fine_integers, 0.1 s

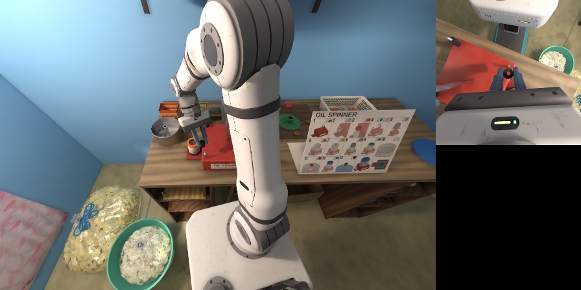R 393 100 186, -46 -14 -88, -27 96 -1, 21. Base. Camera -4 133 688, 59 -15 -80, -24 -97 0
39337,9952,18573,3607,-26171,1003,2093,0,0,0

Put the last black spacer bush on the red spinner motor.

39661,10284,17797,3754,-26200,954,1538,6,0,0
